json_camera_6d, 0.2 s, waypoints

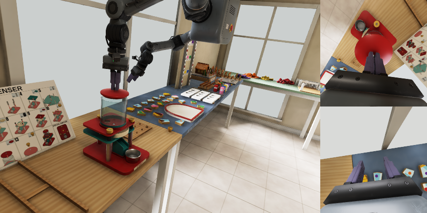R -206 -195 1455, -56 62 55, 49 -29 82, 57. L -184 -81 823, -12 93 35, -99 -11 -5, 6. Base. Camera 550, 12 -93 -35
{"right": {"position": [-0.206, -0.195, 1.455], "rotation": [-0.669, -0.730, 0.142, 0.489, -0.288, 0.823], "gripper": 0.057}, "left": {"position": [-0.184, -0.081, 0.823], "rotation": [0.009, 0.353, -0.935, -0.992, -0.111, -0.052], "gripper": 0.006}, "base": [0.000, 0.000, 0.000]}

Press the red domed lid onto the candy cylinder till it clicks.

{"right": {"position": [-0.206, -0.195, 1.455], "rotation": [-0.669, -0.729, 0.144, 0.490, -0.287, 0.823], "gripper": 0.057}, "left": {"position": [-0.184, -0.077, 0.825], "rotation": [0.010, 0.352, -0.936, -0.992, -0.112, -0.052], "gripper": 0.000}, "base": [0.000, 0.000, 0.000]}
